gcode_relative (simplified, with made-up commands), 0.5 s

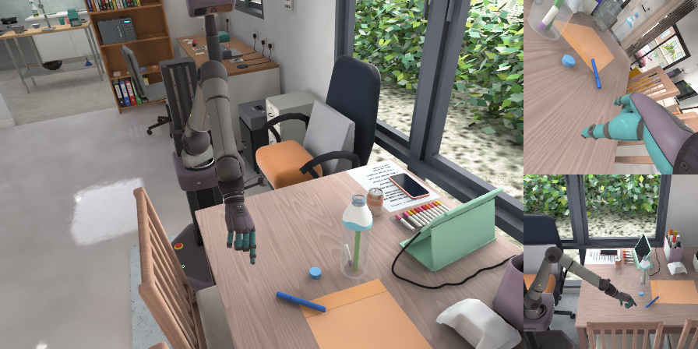R 655 22 64, 16 -19 -97, 99 8 15, 47, tips 50 17 125, 16 110 122, 5 47 90, -11 46 92, -30 47 89. Camera 1396 -120 780, -82 24 -53, 33 94 -8

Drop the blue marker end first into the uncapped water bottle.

G91 G1 X5.0 Y1.8 Z1.7 A0.6 B0.5 C-0.8 S52.5
M100 (thumb) -8.7 8.3 -0.7
M100 (index) -0.4 -15.7 2.2
M100 (middle) -0.2 0.2 -4.3
M100 (ring) 0.0 0.0 -6.3
M100 (little) 0.8 -0.3 -8.3
